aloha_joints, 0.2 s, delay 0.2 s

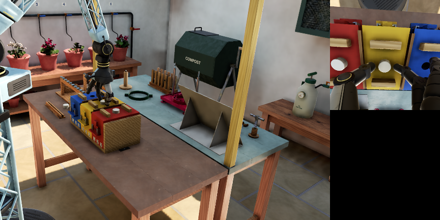R joints 38 37 2 124 -1 19 -88, 487 -308 193, 1 1 -100, 60 80 2, 48, tips 0 -38 175, 30 117 163, 0 33 178, -30 117 163. Torso joints 618. Base. Camera -967 -970 832, 90 20 -40, 25 -97 7
[0.662, 0.639, 0.035, 2.166, -0.016, 0.333, -1.540, 0.32, 0.000, -0.038, 0.175, 0.030, 0.117, 0.163, 0.000, 0.033, 0.178, -0.030, 0.117, 0.163, 0.618, 0.000, 0.000, 0.000]

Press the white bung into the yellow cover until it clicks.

[0.621, 0.593, 0.013, 2.168, 0.024, 0.376, -1.554, 0.30, 0.000, -0.036, 0.175, 0.030, 0.124, 0.158, 0.000, 0.033, 0.178, -0.030, 0.124, 0.157, 0.617, 0.000, 0.000, 0.000]
